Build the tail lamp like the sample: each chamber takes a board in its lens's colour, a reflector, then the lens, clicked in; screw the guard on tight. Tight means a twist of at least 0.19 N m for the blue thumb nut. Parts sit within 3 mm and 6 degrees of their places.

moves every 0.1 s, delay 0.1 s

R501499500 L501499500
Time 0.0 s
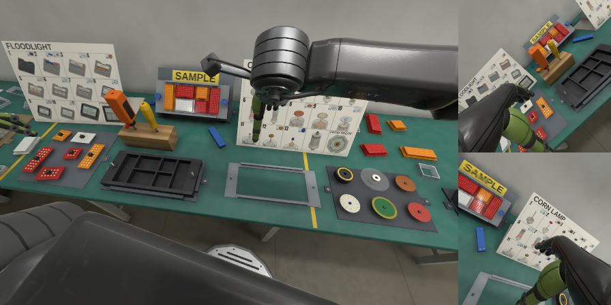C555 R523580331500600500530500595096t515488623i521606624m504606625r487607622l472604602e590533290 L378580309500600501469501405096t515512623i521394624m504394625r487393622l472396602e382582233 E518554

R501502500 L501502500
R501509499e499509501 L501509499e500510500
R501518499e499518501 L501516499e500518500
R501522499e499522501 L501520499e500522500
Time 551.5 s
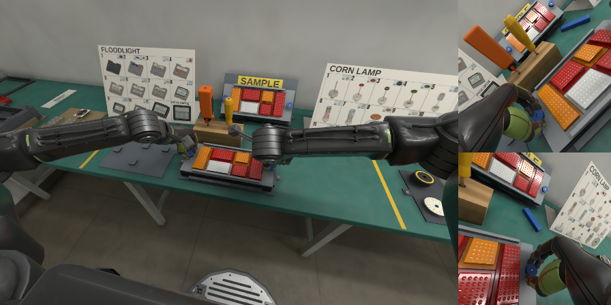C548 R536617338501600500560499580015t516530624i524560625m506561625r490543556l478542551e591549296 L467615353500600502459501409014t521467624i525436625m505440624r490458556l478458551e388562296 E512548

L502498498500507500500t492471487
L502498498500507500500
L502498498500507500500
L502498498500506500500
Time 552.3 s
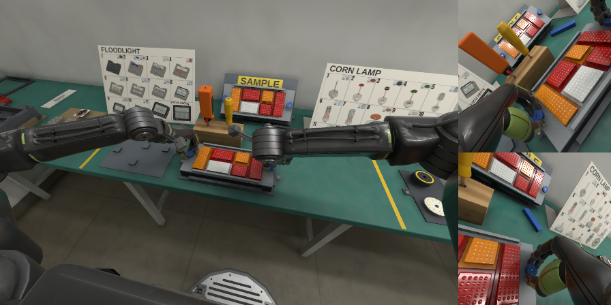C548 R536617337501600500560499580015t516530624i524560626m507561625r490543556l478542551e591549296 L467615353500600502449501414014t519467624i526437625m505440624r490457556l478458551e387561294 E512548

hold
Lt491471486
Rt507523492i497487495m499489495 Lt493479492i497513496m501509496
R501498499t502507499i499496499m500497499 L501498499t497494498i499504499m500503499
R501497499t500499500i500501500m500501500 L501496499t500501500i500499500m500499500
R501494498t501497500i500504500m501503500 L501493498t500503500i500497500m500497500
R501490498t501496500i500507500m500505500 L501489498t499505500i500495500m500494500
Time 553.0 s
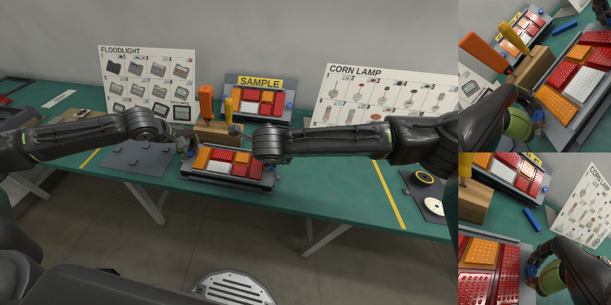C549 R536617337501600500560499580018t515528624i524561626m506562626r490543556l478542551e591549295 L467615353500600502449501414016t520469624i526435626m505439625r490457556l478458551e387561294 E512548

R500484498t501490499i500513499m500512499r500498504l500500503 L501484498t497512500i500490500m501488500r500502504l500501501
R504483496t500493500i500510500r500499504l501498505 L498483496t496509500i499493500r500501504l501502505
R517487490500497500500i499505500m500506500r500499507l501497504 L492486488i498497500m501494500r500500505l500502504
R531492482500494500500t499500500r500499505l500498504 L486490478r500501505l501501506
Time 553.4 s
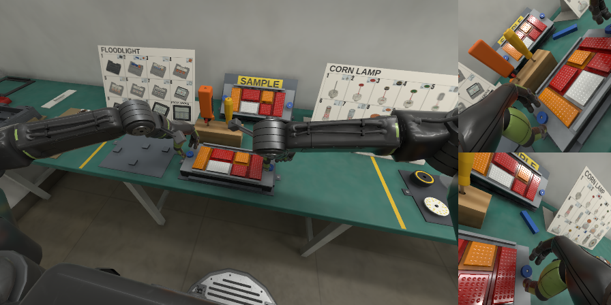C548 R536611337501600500560499580038t516520624i524573625m506573625r490541559l478541554e592546295 L466609352500600502449501414036t517479624i525426626m505428625r490459559l478459552e387560294 E512548

R541494474500492500500i500499500r500499505l500499504e543493470 L481491469r500501505l500501504
R545494471500491501500m500499500r500500502l500500503e547492461 L478491464499500500500r500501503l500501504
R546494471500491501500r500500502 L477491464r500500502l500500502
R546494471500491500500 L479492467499500500500
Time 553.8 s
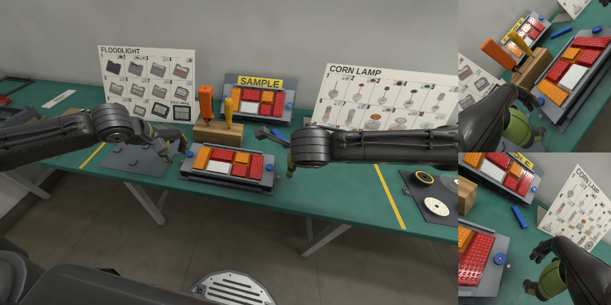C548 R552608328500600500551499586038t515520624i524573626m506574625r490540565l478539559e610543282 L458606340500600502449501414038t516480624i524427626m506427625r490459565l478461559e379557282 E512548

R546495471500491500500 L483493473
R547495471499491500500 L487494479
R547494472499491500500e533507426 L493497489499500500500
R546494472500491500500e525510421
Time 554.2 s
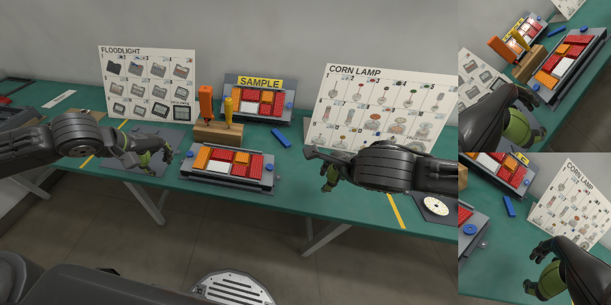C548 R572606316500600500539499592038t515520624i524573626m506573625r490540566l478539559e629545257 L450603329500600501449501414038t516480624i524427626m506427625r490459566l479461560e373554267 E512548

R546495472500491500500e515515420
R544495473500492500500 L501499500
R537495477500493501500
R528496483500494500500
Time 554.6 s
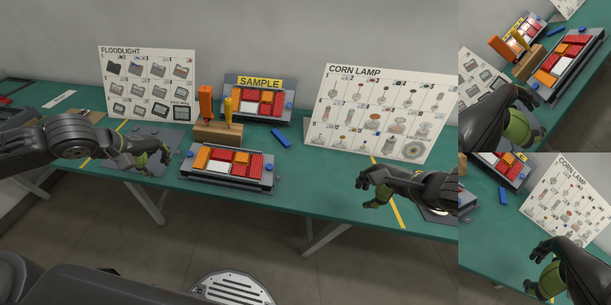C548 R591604304500600501526499597038t515520624i524573626m506573625r490540566l478539559e636551222 L450603328500600500449500414038t516480624i524427626m506427625r490459566l479461560e373554266 E512548

R515498491
R505499498499499500500
hold
hold
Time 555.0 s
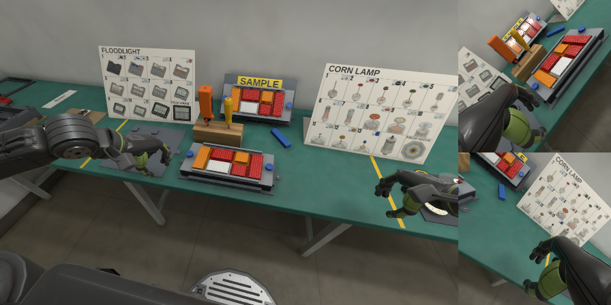C548 R599603299500600501521500598038t515520624i524573626m506573625r490540566l478539559e635555210 L450603328500600500449500414038t516480624i524427626m506427625r490459566l479461560e373554267 E512548

hold
hold
L499499501
R499500501
hold
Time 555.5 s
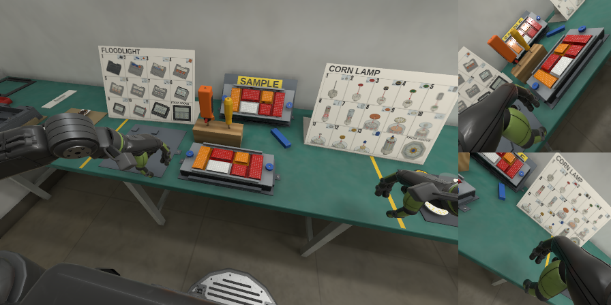C548 R599603299500600500521500598038t515520624i524573626m506573625r490540566l478539559e635555210 L450603328500600500449500414038t516480624i524427626m506427625r490459566l479461560e373554267 E512548

hold
hold
hold
hold
